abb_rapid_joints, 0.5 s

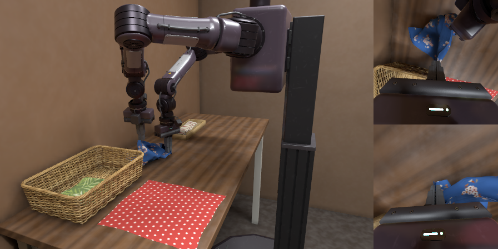R joints 85 0 -120 80 -59 -1 16, 424 32 35, 0 0 -100, 41 91 0, 2. L joints 100 42 -121 104 -56 3 71, 473 166 133, 5 -14 -99, -98 -18 -3, 0. Torso joints 783. Base. Camera -113 1038 489, 39 -88 -29, -92 -40 -3
T_ROB_R: MoveAbsJ [84.6,0.1,-120.5,80.2,-59.0,-0.5,15.7], vmax, fine, tool0;
T_ROB_R: g_MoveTo 1.9;
T_ROB_L: MoveAbsJ [100.2,42.3,-121.1,103.8,-56.1,3.1,70.6], vmax, fine, tool0;
T_ROB_L: g_MoveTo 0.2;
Set_torso [782.7];
Set_base [0.0,0.0,0.0];

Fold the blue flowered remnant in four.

T_ROB_R: MoveAbsJ [92.6,4.4,-121.8,90.9,-58.2,2.0,3.7], vmax, fine, tool0;
T_ROB_R: g_MoveTo 2.9;
T_ROB_L: MoveAbsJ [102.6,42.6,-120.0,107.2,-59.2,3.8,72.0], vmax, fine, tool0;
T_ROB_L: g_MoveTo 0.0;
Set_base [0.0,0.1,0.0];
